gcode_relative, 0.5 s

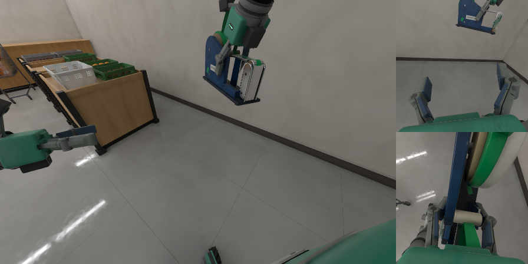R 481 -258 449, 42 1 -91, 0 -100 -1, 49. L 440 114 351, 28 -94 -18, -87 -33 37, 116. Base. Head -20 40. Camera 126 -33 557, 72 -27 -64, -35 -94 0

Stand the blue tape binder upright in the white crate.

T1 G91 G1 X0.0 Y0.0 Z0.0 A0.0 B0.0 C0.0 S39.7
M100 (base) 114.8 -13.0 5.9
